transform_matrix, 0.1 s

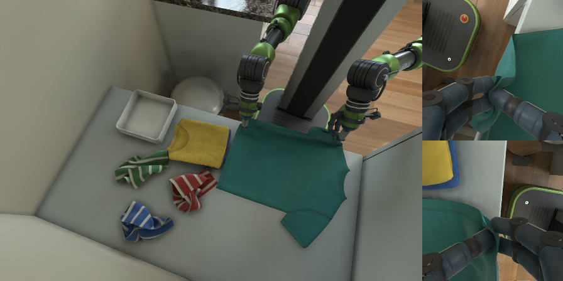R 431 -224 59, -6 -2 -100, -96 -26 7, 0, tips 0 -5 141, 12 6 144, -12 7 143. L 363 85 89, -2 2 -100, 94 34 -1, 0, tips 0 6 141, 12 -8 144, -12 -7 144. Base. Camera 829 -139 831, -32 -20 -93, -43 90 -5
right matrix: 0.263 -0.963 -0.063 0.431 -0.965 -0.262 -0.016 -0.224 -0.001 0.066 -0.998 0.059; gripper: 0.000; thumb: 0.000 -0.005 0.141; index: 0.012 0.006 0.144; middle: -0.012 0.007 0.143
left matrix: -0.339 0.941 -0.018 0.363 0.940 0.340 0.020 0.085 0.025 -0.010 -1.000 0.089; gripper: 0.000; thumb: 0.000 0.006 0.141; index: 0.012 -0.008 0.144; middle: -0.012 -0.007 0.144
base: 0.000 0.000 0.000

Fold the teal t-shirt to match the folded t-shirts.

right matrix: 0.263 -0.958 -0.113 0.442 -0.965 -0.261 -0.036 -0.223 0.005 0.118 -0.993 0.057; gripper: 0.001; thumb: 0.000 0.013 0.130; index: 0.012 -0.010 0.135; middle: -0.012 -0.008 0.136
left matrix: -0.288 0.954 -0.079 0.394 0.957 0.289 0.008 0.088 0.031 -0.073 -0.997 0.093; thumb: 0.000 -0.014 0.130; index: 0.012 0.010 0.135; middle: -0.012 0.009 0.136
